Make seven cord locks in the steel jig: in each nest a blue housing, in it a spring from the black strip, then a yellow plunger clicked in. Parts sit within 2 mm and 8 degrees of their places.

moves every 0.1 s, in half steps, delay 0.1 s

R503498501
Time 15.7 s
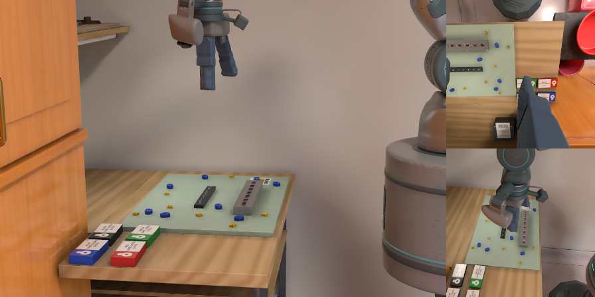C513 R489555641500600500456500410090e575450635

B501505500
B503518500
B505533500
B506540500
B505535500
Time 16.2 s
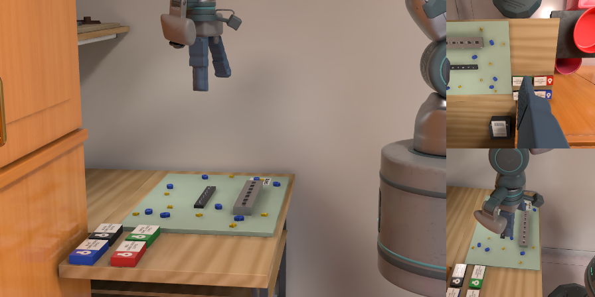C513 R484555634500600500456500410090e571450629

R504496501 B503521500
hold
hold
hold
hold
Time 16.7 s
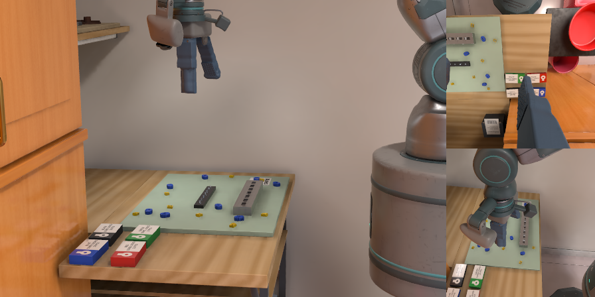C513 R480555628500600500456500410090e566450621

hold
hold
hold
hold
R503504501
R503518501e494520502
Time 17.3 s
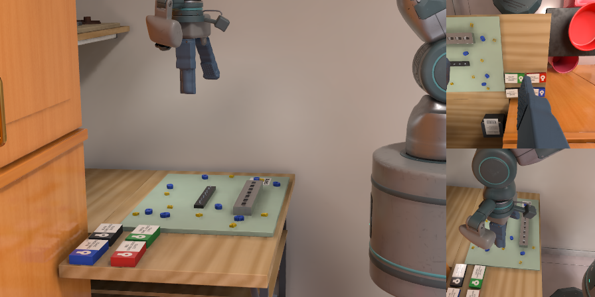C513 R479555627500600500456500410090e565450621

R503532501e496538501
R504538501e498546501
R502530499e498540501
R502516499e498524501
R503502501
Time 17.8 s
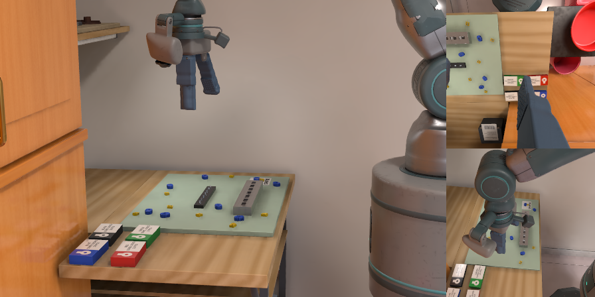C513 R479564627500600500456500410090e565458621

hold
hold
hold
R514506521498496501460
R524514544498490501460
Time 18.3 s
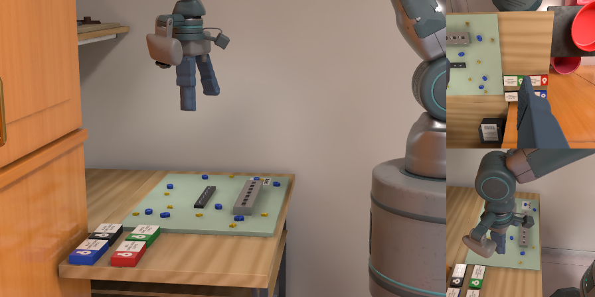C513 R480564628500600500457500410090e566459621

R536526570496484501460
R543536584496482501460
R549542595496480501478
R552544598496478501500
R552546598496478499500
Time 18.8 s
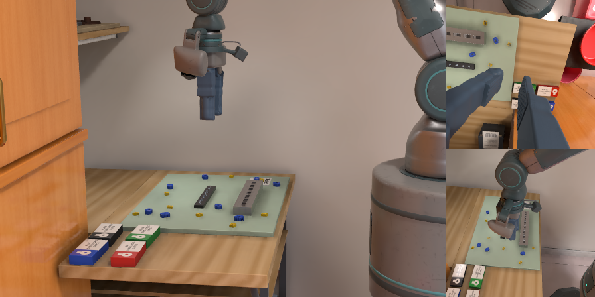C513 R489573648499600496471496404028e568458628

R550548599496478499500
R550550597498478501500
R550550597498478501500
R550548597498478501500
R550550597496480501500
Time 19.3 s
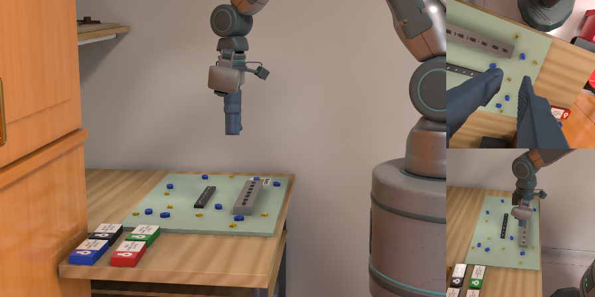C513 R502587674500600491491491401028e566462641

R549552595496480501500
R549552595498478501500
R549552595498478501500
R549552595498478501500
R547552596498478501500
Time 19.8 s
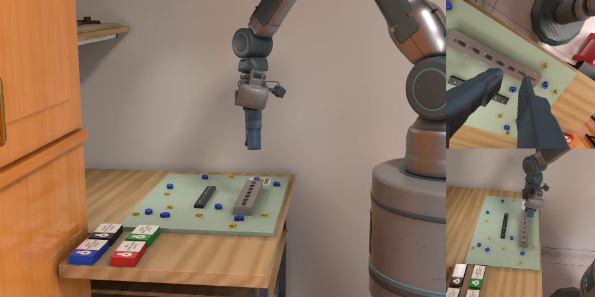C513 R515601700501599487511487402028e564470659

R547554594498478501500
R548554593497480499500
R548554593497480499500
R546556592498478501500
R544556588498480501500
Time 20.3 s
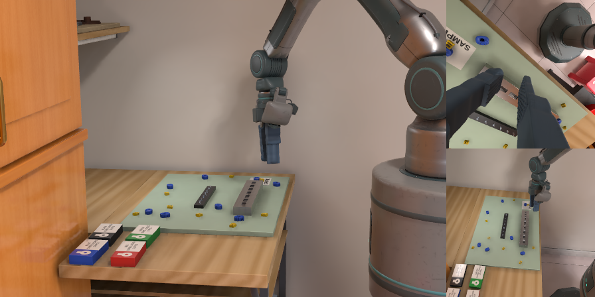C513 R529618728504598482532482407028e565487683

R540548575498482501500
R532538559498486501500
R520524537500492500500
R509514520502496499500
R505504507
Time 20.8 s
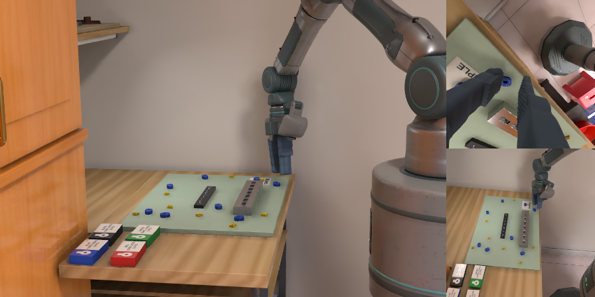C513 R536627742505598480542480411028e567498693

R503500501
hold
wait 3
R501496496
R501494496
hold
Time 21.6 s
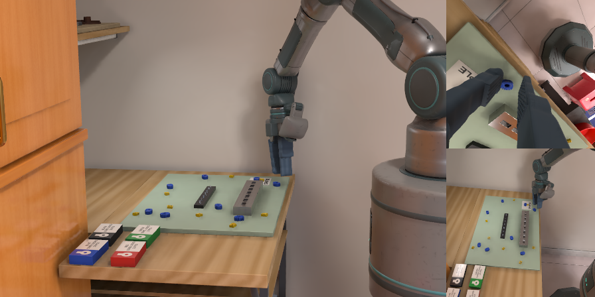C513 R536628743505598481542481411028e567499694

hold
hold
R497506497500498500500
R493516498
R493516498501498502500
R497510497
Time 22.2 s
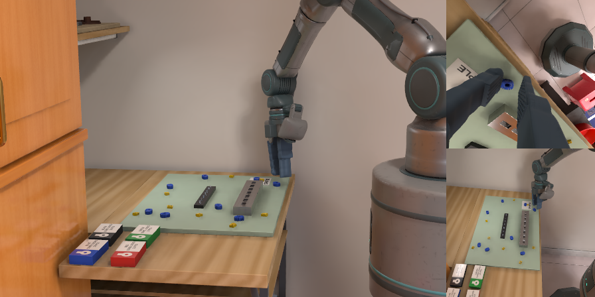C513 R535630743506598481543481412028e566500695

hold
hold
R499496498
hold
R501498497
R501508497
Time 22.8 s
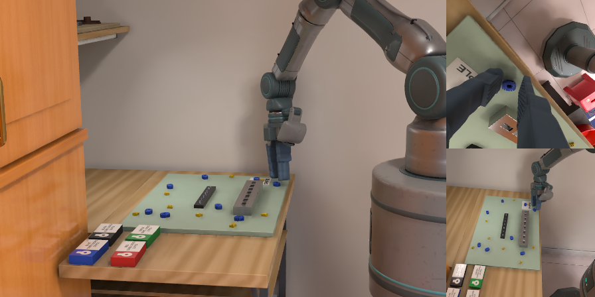C513 R534631743505598481543481412028e565501695

R500516500500498500500
R500516500
R499510498
R501506497502500499500
R501502497
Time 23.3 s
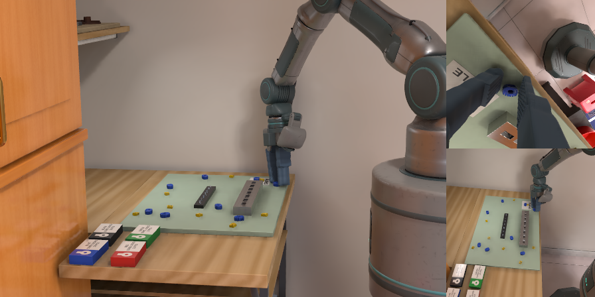C513 R534635743505598481544481412027e565504696

hold
hold
R501502497500500500491
hold
hold
hold
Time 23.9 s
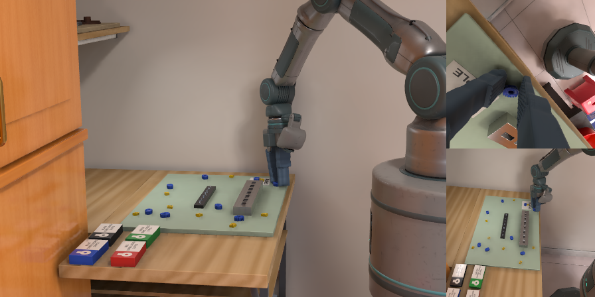C513 R534635743505598482544482412022e564504696

R503498497
R503494497
R501488497
R501478497
R501474496
R501474497
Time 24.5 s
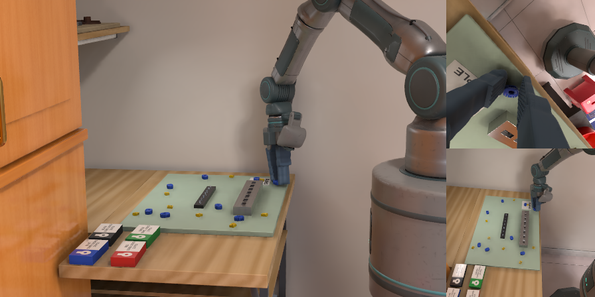C513 R534633743505598482544482412022e565503695

R501480497
hold
hold
hold
R496490495495516504500
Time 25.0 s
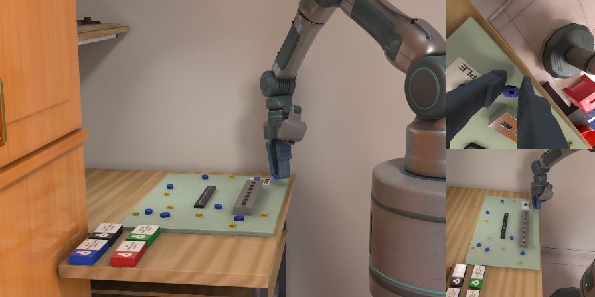C513 R534630743505598482544481412022e565500694

R491482493490534508500
R488478491485552512500
R488480490481562513500
R485480488476570515500
R483482487469574515500
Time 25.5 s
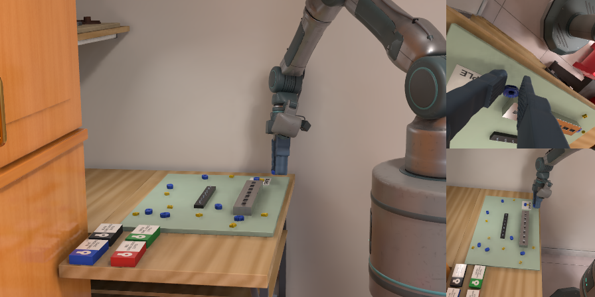C513 R532626741488595471508472404022e571500697

R481484490466574517500
R481484490463572515500
R483486489460570514500
R483486489458568513500
R483488489454568514500
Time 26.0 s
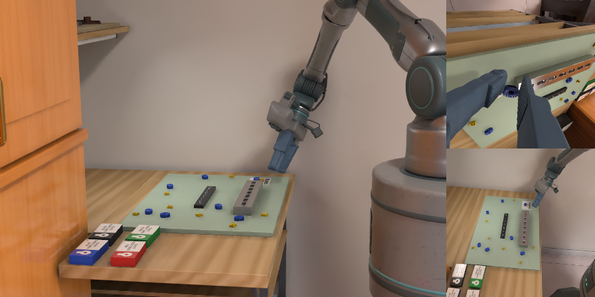C513 R527623739453580461455441433022e580502702

R482488492452566513500
R484488491449564512500
R484490491449562512500
R485490493447560513500
R483490495445558513500
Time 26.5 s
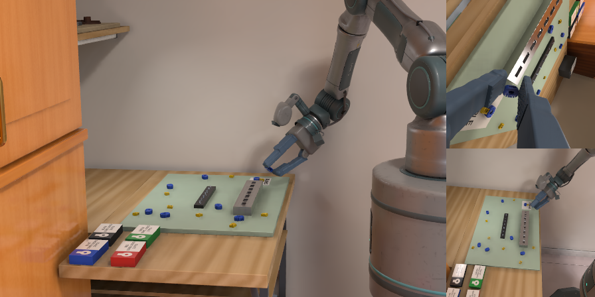C513 R522620737424556467441419499022e586506706

R485492495443556514500
R485494493443556514500
R485496495442556515500
R485496495439554513500
R486498497439552513500
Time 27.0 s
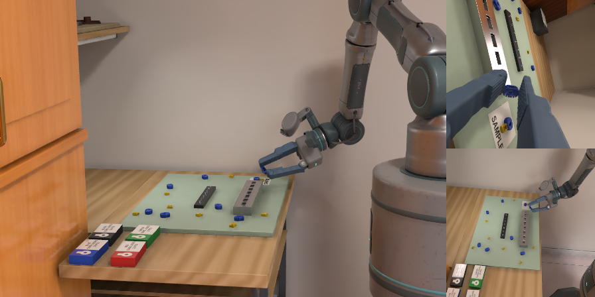C513 R518619736406533489469432567022e587511708

R486500497442552515500
R485504495442554515500
R485508495442552515500
R488510496450544514500
R493512498462536512500
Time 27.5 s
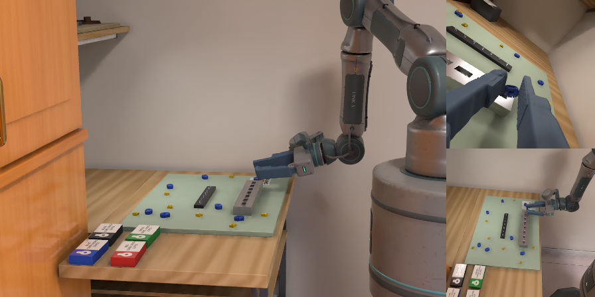C513 R514621736405523520515479597022e580513707

R495510498476524509500
R497506497485514505500
R499502496494506502500
R501500497
R501498497500500500500
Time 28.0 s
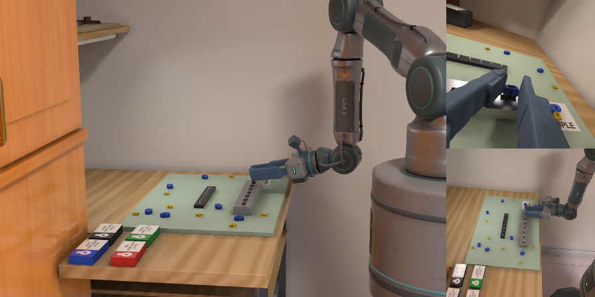C513 R513624736408522532532497595022e576515707

hold
hold
R501502497501500497500
R499506498
R499506498
hold
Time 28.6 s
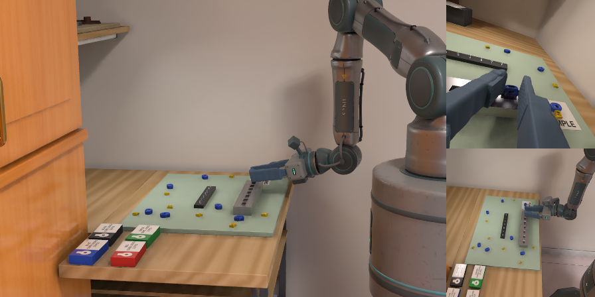C513 R513624736408523532532496595022e576515707

R501500497
hold
R499498498
hold
R499498498501500502500
R501498497499500504500
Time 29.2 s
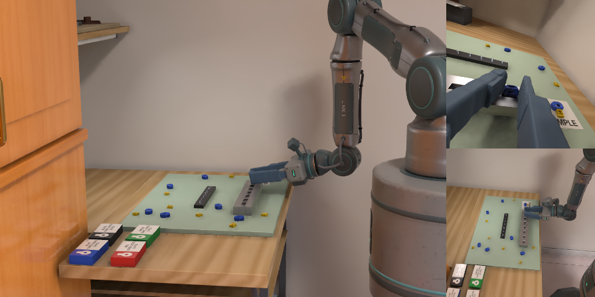C513 R512625736408523532532496595022e576517707

R501498497501500508500
R502496499502500510500
R502498499502500510500
R501498497503500508500
hold
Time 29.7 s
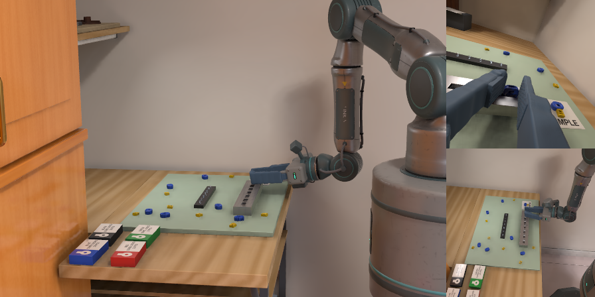C513 R513626736407517532532498595022e576520709

hold
hold
R499498498498500501510
hold
R500498500500500500504
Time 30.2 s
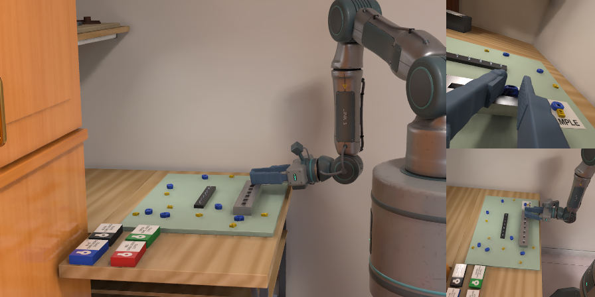C513 R513626736406515532532498595032e576521709

hold
hold
hold
hold
R501494497
R501492497
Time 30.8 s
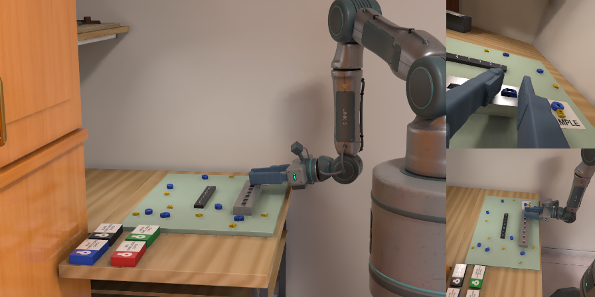C513 R513626736406515532532498595027e576521709

R501484497
R501482497
R501486497
R501492497
hold
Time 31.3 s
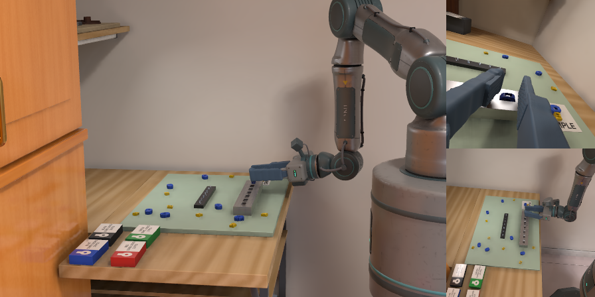C513 R513623736406515532532498595026e577519708

hold
R478488499502498487500
R452482502502494470500
R423482504501490451500
R407490508500488436500
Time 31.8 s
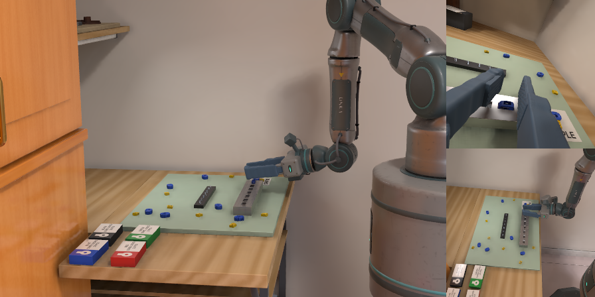C513 R508621736408524530530494595026e573512704

R396496508501486427500
R398502507501486425500
R422504507502490440500
R450502508503496456500
R465504504503496467500
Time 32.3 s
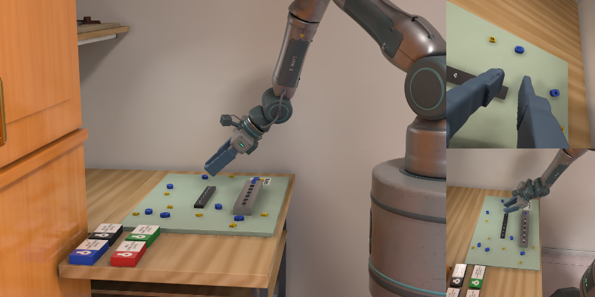C513 R482621739433572521510481598026e557495685

R469502503501496474500
R473504501501498478500
R477504500501498480500
R477504500501496480500
R474504499501496480500
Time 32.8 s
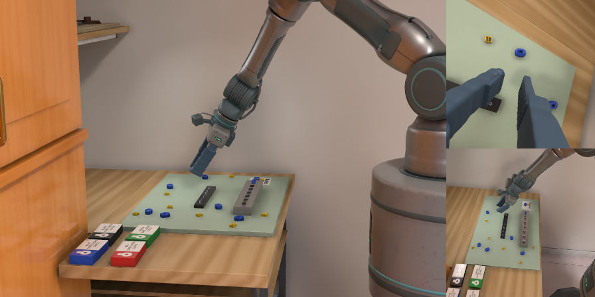C513 R473623740453586520501478598026e548498680

R470508500500496477500
R464510500501496472500
R453516504502494463500
R443518508503492456500
R448520508503494456500
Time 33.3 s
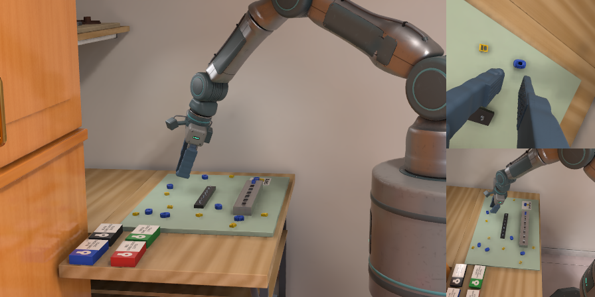C513 R463626741472594518491479597026e539508679

R458518507502496465500
R471514502503496478500
R485508499502496489500
R493502498502498495500
R499500498501500497500
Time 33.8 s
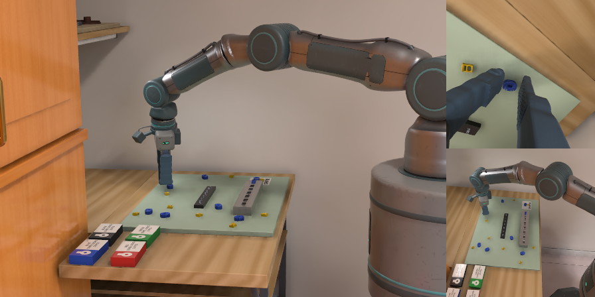C513 R453631742498598519481481596026e527536677

hold
hold
hold
hold
hold
R506496498
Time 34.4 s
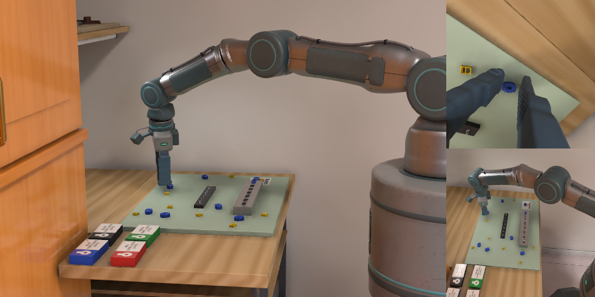C513 R452631742500598519481481596026e527538677

hold
hold
hold
R502506495
R504514494
R505516496500498500500
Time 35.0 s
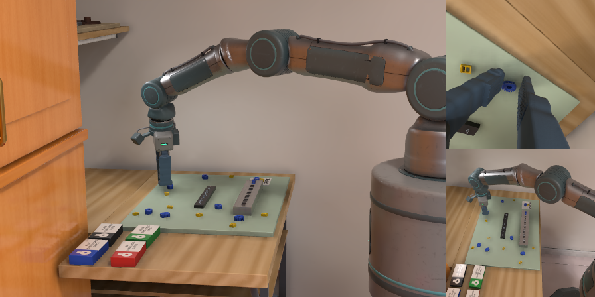C513 R453632743499598519481481596026e527538677

R503512497
R503506497
R503502497
hold
hold
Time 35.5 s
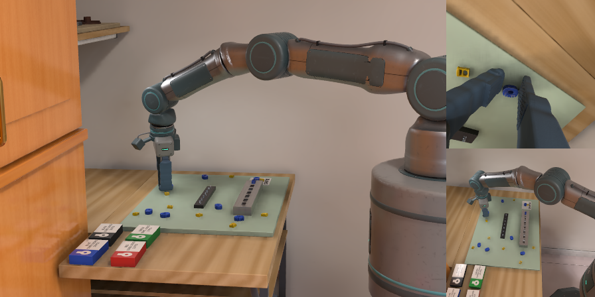C513 R453635742499598519480481596026e527540677

hold
R503500497500500500493
hold
hold
hold
hold
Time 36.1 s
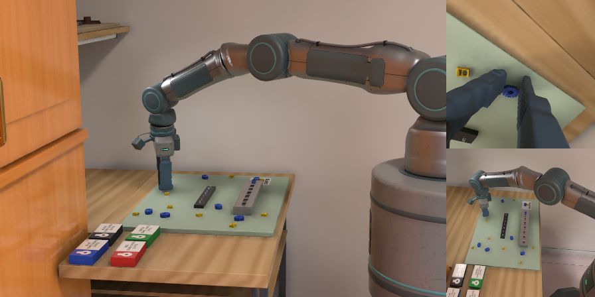C513 R453635742499598519480482596022e527540677

hold
R503498497501500502497
R503494497
R503488497
R501478497
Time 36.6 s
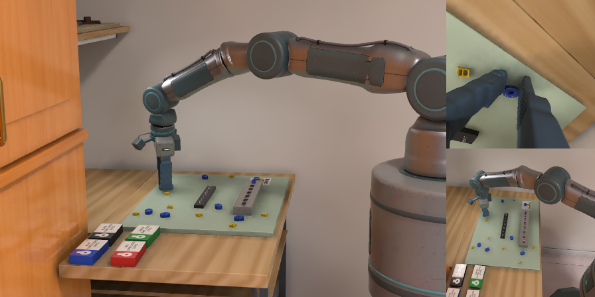C513 R453635742499598519480481596022e527539677

R501472497
R503472497
R503480497
hold
hold
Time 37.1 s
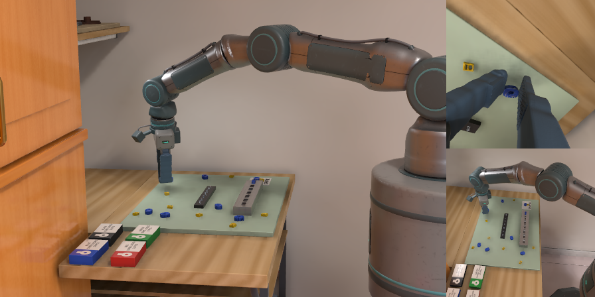C513 R453630742499598519480481596022e527535677

hold
hold
R516476492488496502500
R531454485474492509500
R553440477454486521500
R569442469440480534500
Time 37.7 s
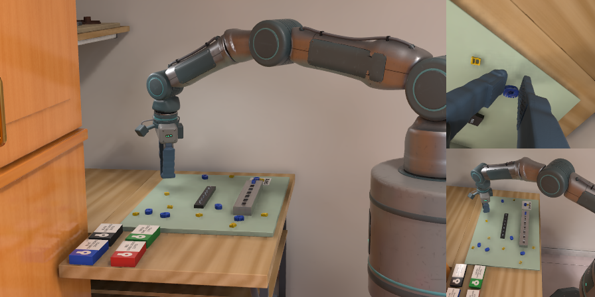C513 R457624741494600506477492597022e533526681

R575448467435480549500
R574454465435486562500
R573462465443496572500
R572468470451506577500
R571476472463522579500
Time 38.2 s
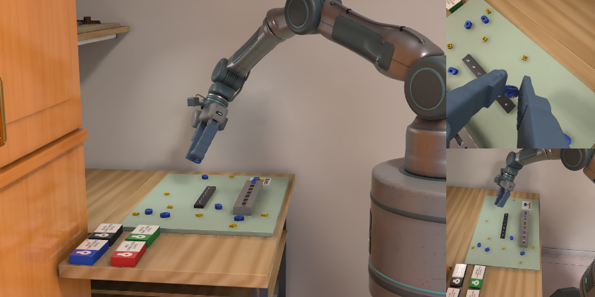C513 R474614733455579458460525588022e553515694

R571482479470538577500
R575492484485552569500
R579502489498564558500
R583518489512576538500
R585534493522578520500
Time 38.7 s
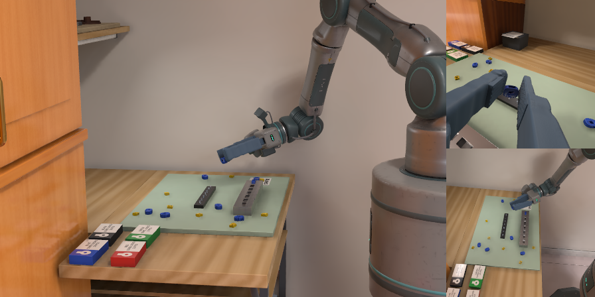C513 R496612728404521482486519597022e574511704

R574544493526566501500
R557548494524548489500
R537540495517528488500
R520528497509514490500
R508512497505506496500
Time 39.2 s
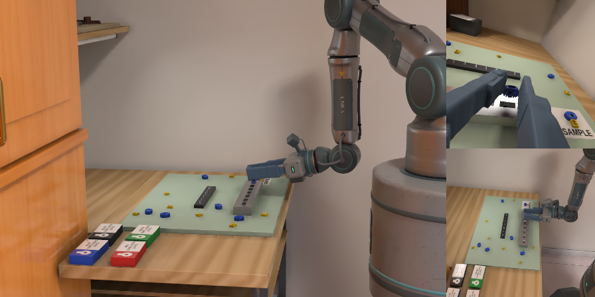C513 R511622727407521529530500595022e573514705

hold
hold
hold
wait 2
R497498499
hold
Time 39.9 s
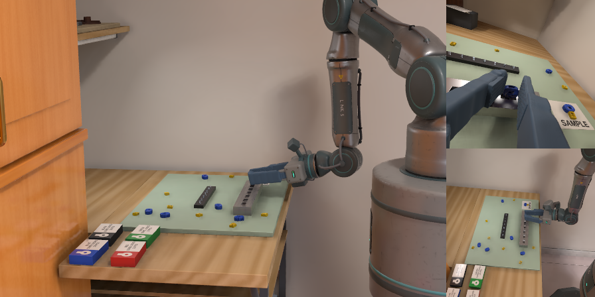C513 R512624727408522532532497595022e573515705

hold
hold
R501500497
R501504497
R501504497
hold
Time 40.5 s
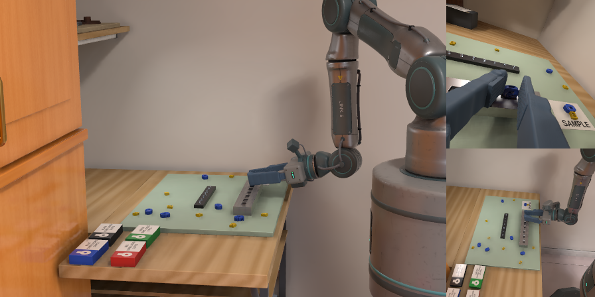C513 R511625727408522532532497595022e572516706

R501498497
R499498498
hold
R499498496
R499498496501500502500
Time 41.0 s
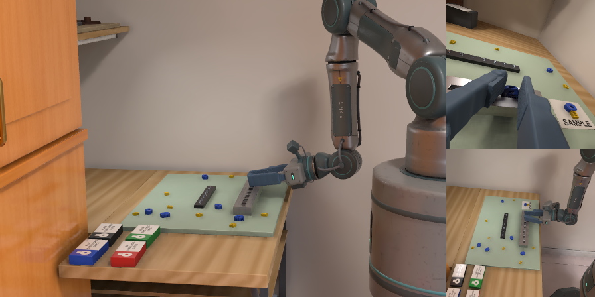C513 R511625727408522532532497595022e572516706

R501500497501500504500
R501500497503500508500
R502498499502500510500
R502498499501500508500
R501498497501500508500
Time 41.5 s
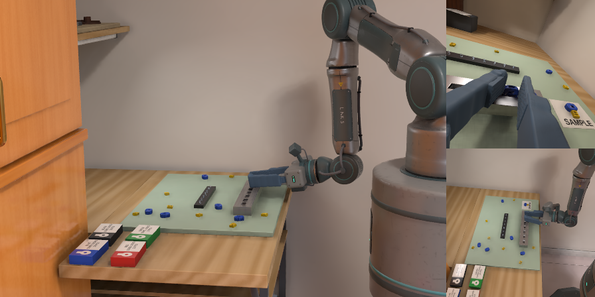C513 R512626727407516532532498595022e572520707

R501498497
hold
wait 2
R500498500500500500503
hold
R499498498502500499505
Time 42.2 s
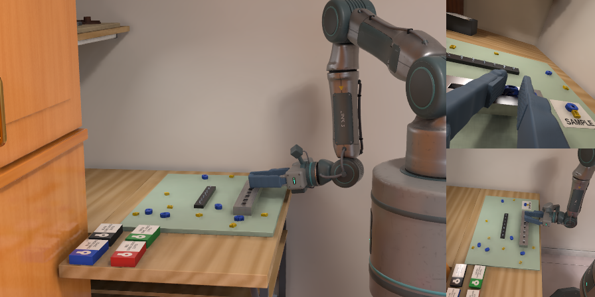C513 R512626728406514532532499595024e573522708

hold
hold
R501496497
R501492497
R502484499
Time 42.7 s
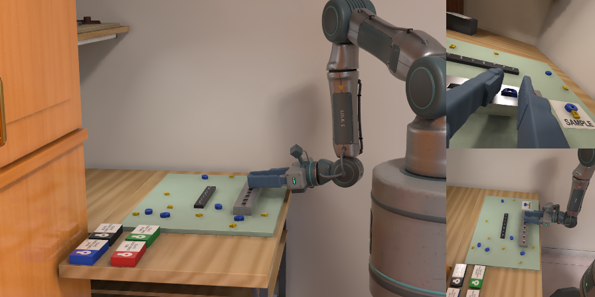C513 R512625728406514532532498595027e573521708

R501480497
hold
hold
hold
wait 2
R502496499
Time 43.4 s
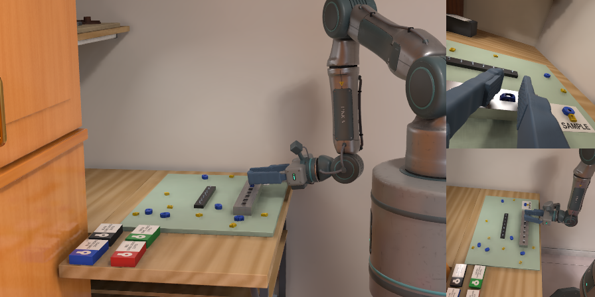C513 R512623728406514532532498595027e573519707

hold
hold
hold
R495484487509488497500
R489470474521472493500
R485466463532456488500
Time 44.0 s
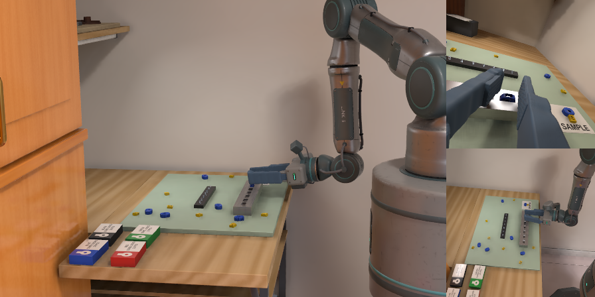C513 R511622727406515530529496595027e574518707

R482472456541446485500
R481480454549440482500
R481486454553436483500
R484490455554436485500
R485494459555436487500
